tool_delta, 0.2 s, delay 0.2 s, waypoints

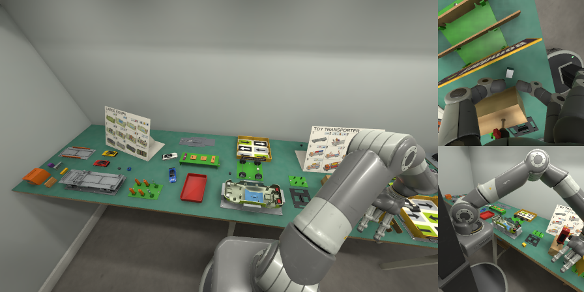R 732 751 282, -2 100 -3, -56 -4 -82, 18, tips 0 -22 157, 30 125 157, 0 19 160, -30 125 157. Base. Camera 812, 0 71 70, 100 0 0

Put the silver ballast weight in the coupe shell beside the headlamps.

R500500499500500500501t500499500i500501499m500500500r500500500 B500500499
